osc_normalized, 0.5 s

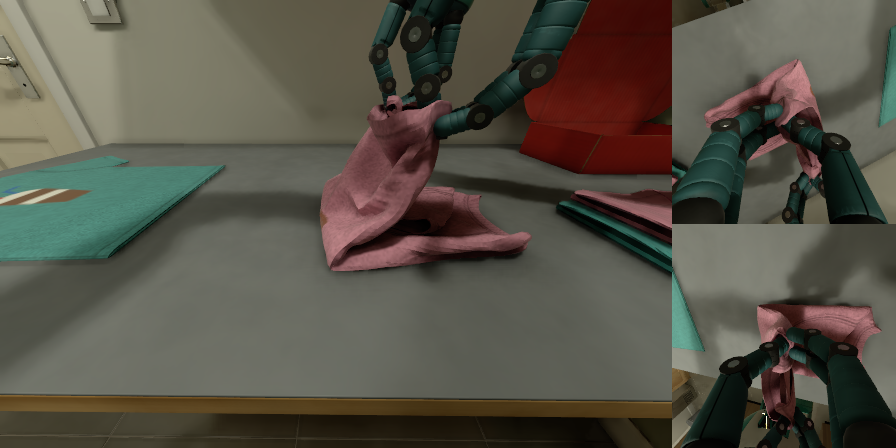R 523 -75 147, 1 26 -96, 4 -96 -26, 0, tips 0 -2 145, 12 11 146, -12 13 145. L 386 -80 143, 13 26 -96, 37 88 29, 0, tips 0 4 145, 12 -9 146, -12 -9 147. Base. Head 0 31. Camera 189 0 160, 85 0 -52, 0 -100 0

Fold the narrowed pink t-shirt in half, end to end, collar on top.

[0.019, -0.292, -0.258, 0.092, -0.002, 0.001, 1.00, 0.000, 0.000, 0.000, 0.000, 0.000, 0.000, 0.000, 0.000, 0.000, 0.009, -0.292, -0.254, 0.076, -0.017, 0.028, 1.00, 0.000, 0.000, 0.000, 0.000, 0.000, 0.000, 0.000, 0.000, 0.000, 0.000, 0.000, 0.000, 0.000, 0.000]
